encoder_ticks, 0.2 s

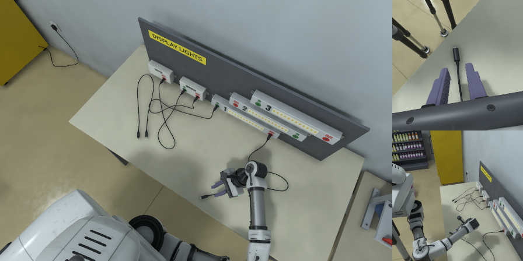R joints 77 95 -89 114 -45 103 -106, 540 -76 57, -56 35 -75, 54 84 -1, 27. Torso joints 533. Base. Camera 349 -134 1116, 31 26 -91, 63 -77 -1
2925,3128,1039,3340,1531,3224,841,27,533,0,0,2048

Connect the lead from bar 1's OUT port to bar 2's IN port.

2924,3129,1039,3340,1531,3223,838,27,533,0,0,2048
